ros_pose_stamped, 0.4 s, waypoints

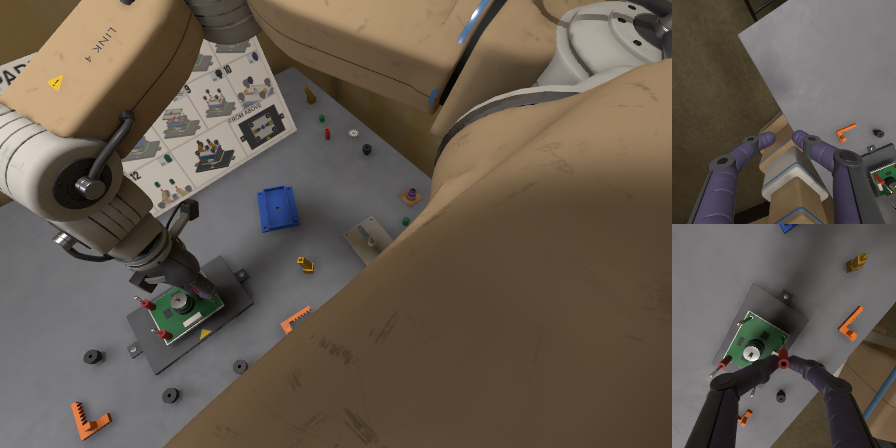R 332 -55 128, -2 -1 -100, -96 -27 2, 6, tips 0 -12 145, 0 11 146. L 302 400 216, 0 0 -100, 75 -66 0, 18, tips 0 18 146, 0 -17 146. Base. Head -54 60. Camera 59 -51 619, 29 -41 -87, -81 -59 0
right_pose: {position: {x: 0.3322, y: -0.0554, z: 0.1281}, orientation: {x: 0.796, y: -0.605, z: -0.005, w: 0.008}}
right_gripper: {position: 0.0059}
right_thumb: {thumb_x: 0.0000, thumb_y: -0.0118, thumb_z: 0.1450}
right_index: {index_x: 0.0000, index_y: 0.0107, index_z: 0.1458}
left_pose: {position: {x: 0.3018, y: 0.4003, z: 0.2164}, orientation: {x: 0.910, y: 0.414, z: -0.001, w: 0.001}}
left_gripper: {position: 0.0183}
left_thumb: {thumb_x: 0.0000, thumb_y: 0.0175, thumb_z: 0.1460}
left_index: {index_x: 0.0000, index_y: -0.0174, index_z: 0.1463}
base: {forward: 0.0000, left: 0.0000, turn_left: 0.000}
head: {pan: -0.943, tilt: 1.046}

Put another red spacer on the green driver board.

right_pose: {position: {x: 0.3320, y: -0.0553, z: 0.1218}, orientation: {x: 0.796, y: -0.605, z: -0.005, w: 0.008}}
right_gripper: {position: 0.0000}
right_thumb: {thumb_x: 0.0000, thumb_y: 0.0010, thumb_z: 0.1392}
right_index: {index_x: 0.0000, index_y: -0.0084, index_z: 0.1367}
left_pose: {position: {x: 0.3020, y: 0.4002, z: 0.2164}, orientation: {x: 0.910, y: 0.414, z: -0.001, w: 0.000}}
left_thumb: {thumb_x: 0.0000, thumb_y: 0.0167, thumb_z: 0.1459}
head: {pan: -0.940, tilt: 1.045}
